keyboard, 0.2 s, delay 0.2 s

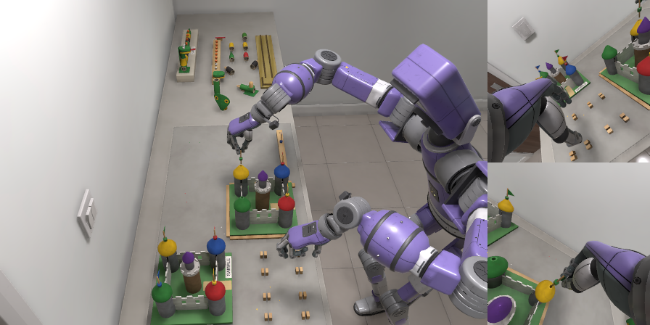R -26 919 1016, -3 100 0, -100 -3 5, 0, tips 15 39 125, 24 51 126, 7 53 126, -10 41 61. L 138 957 640, 0 100 0, 100 0 -7, 63, tips 15 -8 124, 23 -86 125, 6 -86 125, -10 -40 66. Base. Camera 1976, -1 69 72, 100 2 0

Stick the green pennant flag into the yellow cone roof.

R> d1 f3 s1 j1
